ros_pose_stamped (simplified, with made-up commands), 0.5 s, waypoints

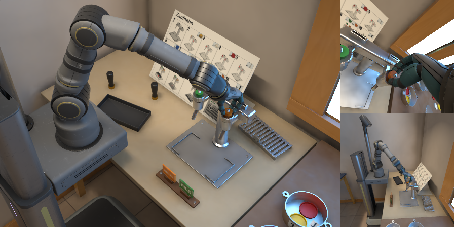R 403 -314 274, 0 0 -100, 95 -32 0, 20, tips 12 22 105, 20 53 106, 5 55 105. Base. Camera -340 -810 1198, 48 48 -73, 72 -70 1
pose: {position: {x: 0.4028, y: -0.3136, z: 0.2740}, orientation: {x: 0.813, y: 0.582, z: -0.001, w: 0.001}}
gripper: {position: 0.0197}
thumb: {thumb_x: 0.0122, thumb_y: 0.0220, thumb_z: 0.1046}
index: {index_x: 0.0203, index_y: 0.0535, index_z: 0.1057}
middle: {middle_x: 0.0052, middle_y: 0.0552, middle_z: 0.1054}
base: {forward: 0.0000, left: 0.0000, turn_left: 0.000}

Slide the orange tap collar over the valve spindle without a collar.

pose: {position: {x: 0.4029, y: -0.3139, z: 0.2718}, orientation: {x: 0.813, y: 0.582, z: -0.001, w: 0.001}}
gripper: {position: 0.0199}
thumb: {thumb_x: 0.0122, thumb_y: 0.0209, thumb_z: 0.1046}
index: {index_x: 0.0203, index_y: 0.0545, index_z: 0.1057}
middle: {middle_x: 0.0052, middle_y: 0.0562, middle_z: 0.1054}
base: {forward: 0.0001, left: 0.0001, turn_left: 0.000}
